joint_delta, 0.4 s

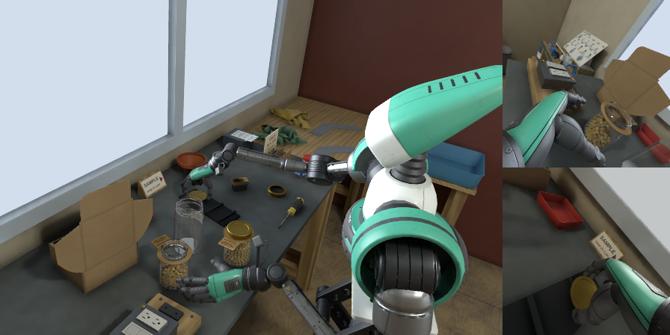R joints 42 40 -28 66 50 -56 -5, 626 -366 27, 1 0 -100, 99 14 0, 66, tips 15 6 124, 24 86 125, 6 89 125, -10 41 61, -21 40 56. L joints -8 13 -35 120 -53 -56 136, 468 71 89, 80 -46 -38, -50 -87 1, 96, tips 15 12 123, 21 -106 124, 4 -106 125, -13 -107 122, -28 -104 102. Torso joints 317. Base. Camera 232 819 862, 15 -86 -49, -97 -23 11

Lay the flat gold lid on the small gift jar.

R496527514565495474530485t500505500i500497500m500497500r500500500l500500500 L500500500500500500500500t500500500i500500500m500500500 B500500500
